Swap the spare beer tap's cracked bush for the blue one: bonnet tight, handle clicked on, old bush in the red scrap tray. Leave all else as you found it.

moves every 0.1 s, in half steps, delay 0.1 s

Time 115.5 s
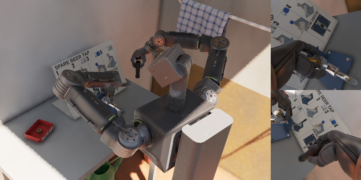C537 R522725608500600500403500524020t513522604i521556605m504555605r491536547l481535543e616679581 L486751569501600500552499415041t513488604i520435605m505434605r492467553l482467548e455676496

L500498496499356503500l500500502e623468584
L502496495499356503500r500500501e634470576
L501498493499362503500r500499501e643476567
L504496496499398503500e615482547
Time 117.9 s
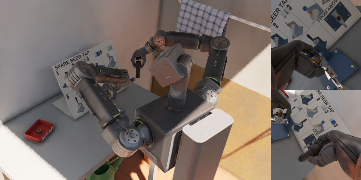C537 R522725608500600500403500524020t513522604i521556605m504555605r491536547l481535543e616679581 L486751569499600499552500415032t513484604i519440605m505440605r492466551l483466547e454675494

L500500496499634498500e447522444
L500498496502628499500r500500498l500500498
L501498497504620498500e455574473
L499498498504618498500
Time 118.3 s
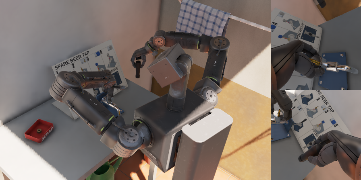C537 R522726608500600500403500524020t513522604i521556605m504555605r491536547l481535543e616679581 L486751569498600498478498403032t513483604i519439605m504439605r492466549l482467544e446680486

L499498498501626497500t500481495i500510498r499499499l500499499
L499498498500618496500
L501498497502582495500
L501498497502542495500
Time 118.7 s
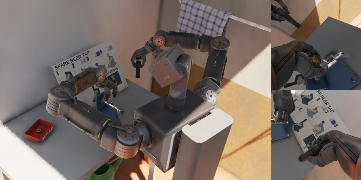C537 R522725608500600500403500524020t513522604i521556605m504555605r491536547l481535543e616679581 L486751569498600500421499439032t513484604i521440605m505439605r491466548l482466543e443698488

Lr500499499l500499500
Lt499482496i498509498m500508498
Lt499486498i499506499m500506499r500499499
Lt499488498m500505499
